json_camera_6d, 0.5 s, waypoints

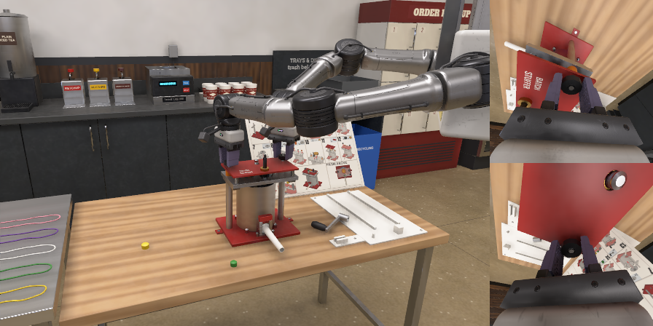R 128 -30 1248, -1 94 33, -85 -18 49, 32. L -50 -9 1186, -1 94 33, -57 -27 78, 32. Base. Camera 631, 1 -95 -33
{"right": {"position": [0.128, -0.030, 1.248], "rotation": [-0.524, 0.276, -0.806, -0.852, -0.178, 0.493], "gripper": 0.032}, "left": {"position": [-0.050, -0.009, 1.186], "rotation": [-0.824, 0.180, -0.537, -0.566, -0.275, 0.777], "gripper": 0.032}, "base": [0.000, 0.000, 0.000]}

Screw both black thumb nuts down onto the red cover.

{"right": {"position": [0.127, -0.029, 1.248], "rotation": [-0.491, 0.282, -0.824, -0.871, -0.172, 0.460], "gripper": 0.047}, "left": {"position": [-0.050, -0.009, 1.185], "rotation": [-0.797, 0.192, -0.573, -0.604, -0.266, 0.751], "gripper": 0.047}, "base": [0.000, 0.000, 0.000]}
